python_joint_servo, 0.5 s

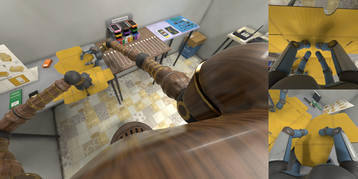R joints 12 62 -61 39 122 -71 7, 864 91 891, -5 94 -34, 99 1 -11, 60, tips 0 -40 179, 39 0 179, 0 40 179, -40 0 179. L joints 51 65 -99 126 34 -90 31, 658 150 849, 52 2 -86, -64 67 -37, 29, tips 0 24 178, 25 0 179, 0 -25 179, -25 0 179. Torso joints 270. Base. Head -26 61. Camera 93 -29 1497, 43 -22 -87, -44 -90 0
right.servo_j([0.216, 1.085, -1.073, 0.682, 2.128, -1.235, 0.130])
right.gripper.move(0.060)
right.move_thumb(0.000, -0.040, 0.179)
right.move_index(0.039, 0.000, 0.179)
right.move_middle(0.000, 0.040, 0.179)
right.move_ring(-0.040, 0.000, 0.179)
left.servo_j([0.895, 1.136, -1.723, 2.194, 0.601, -1.572, 0.534])
left.gripper.move(0.029)
left.move_thumb(0.000, 0.024, 0.178)
left.move_index(0.025, 0.000, 0.179)
left.move_middle(0.000, -0.025, 0.179)
left.move_ring(-0.025, 0.000, 0.179)
torso.move(0.270)
base.move(0.000, 0.000, 0.000)
head.move(-0.460, 1.062)

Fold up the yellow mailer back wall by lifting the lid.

right.servo_j([0.220, 1.102, -1.094, 0.711, 2.109, -1.247, 0.276])
right.gripper.move(0.059)
right.move_index(0.039, 0.000, 0.178)
right.move_middle(0.000, 0.039, 0.178)
right.move_ring(-0.040, -0.001, 0.179)
left.servo_j([0.899, 1.127, -1.745, 2.180, 0.578, -1.554, 0.534])
left.gripper.move(0.046)
left.move_thumb(0.000, 0.040, 0.184)
left.move_index(0.045, 0.003, 0.186)
torso.move(0.269)
